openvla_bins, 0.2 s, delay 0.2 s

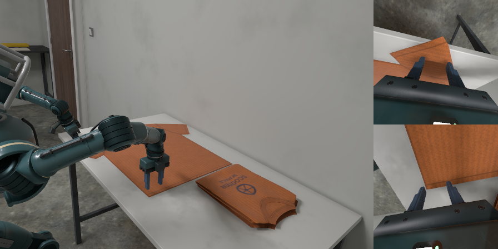R -132 237 1133, -8 93 36, 76 -18 62, 52. L -546 91 1418, 19 81 56, -64 -33 70, 53. Base. Camera 1491, 8 -93 -37

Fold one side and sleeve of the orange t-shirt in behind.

128 132 129 128 128 128 120 129 131 130 128 128 128 124 128 128 128
